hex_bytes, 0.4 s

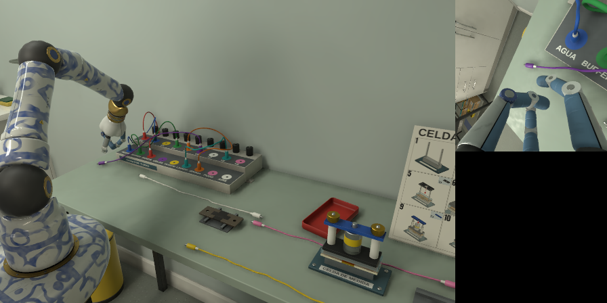R -472 534 1268, -44 85 31, 70 53 -48, 24, tips 0 21 120, 17 9 146, -17 9 147. Base. Camera 626, -2 41 91, 100 5 0

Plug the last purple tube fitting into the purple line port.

7B88A99E1A7996D9EED4F800800800800800800800800800800800800
